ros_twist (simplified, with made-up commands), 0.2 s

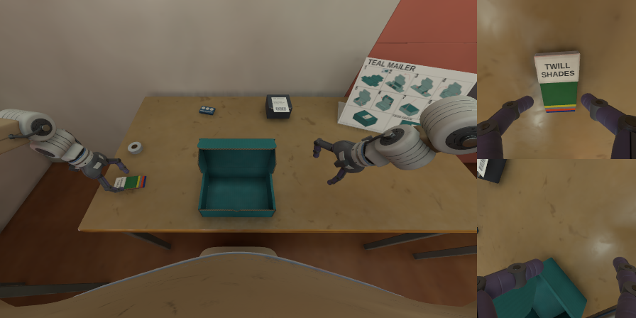R 398 -256 172, 44 25 -86, -67 -54 -50, 86, tips 0 -23 130, 0 79 144. L 401 446 43, 3 -26 -97, 99 12 -1, 59, tips 0 39 146, 0 -37 146. Base. Head 0 55. Camera 90 1 631, 57 0 -82, 0 -100 0

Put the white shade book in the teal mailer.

right_twist: {linear: {x: 0.000, y: 0.000, z: 0.000}, angular: {x: 0.00, y: 0.00, z: 0.00}}
right_gripper: {position: 0.085}
right_thumb: {thumb_x: 0.000, thumb_y: 0.000, thumb_z: 0.000}
right_index: {index_x: 0.000, index_y: 0.000, index_z: 0.000}
left_twist: {linear: {x: 0.000, y: 0.004, z: -0.082}, angular: {x: 0.00, y: 0.00, z: 0.00}}
left_gripper: {position: 0.066}
left_thumb: {thumb_x: 0.000, thumb_y: 0.000, thumb_z: 0.000}
left_index: {index_x: 0.000, index_y: 0.000, index_z: 0.000}
cmd_vel: {linear: {x: 0.000, y: 0.000}, angular: {z: 0.00}}
head: {pan: 0.00, tilt: 0.00}
